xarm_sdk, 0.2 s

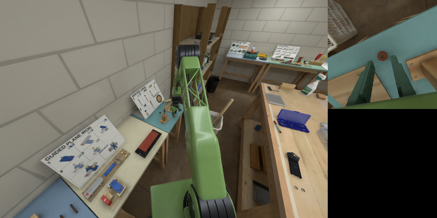R 852 -72 34, 0 0 -100, -65 76 0, 34. Base. Head -9 42. Camera 23 181 884, 74 -12 -67, -16 -99 0
arm.set_servo_cartesian([851.9, -72.5, 34.2, -180.0, 0.1, -139.2])
arm.set_gripper_position(278)
base.move(0.0, 0.0, 0.0)
head.move(-9.4, 41.8)

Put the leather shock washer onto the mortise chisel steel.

arm.set_servo_cartesian([851.9, -72.3, 32.8, -179.9, 0.0, -139.3])
base.move(-0.2, -0.1, 0.0)
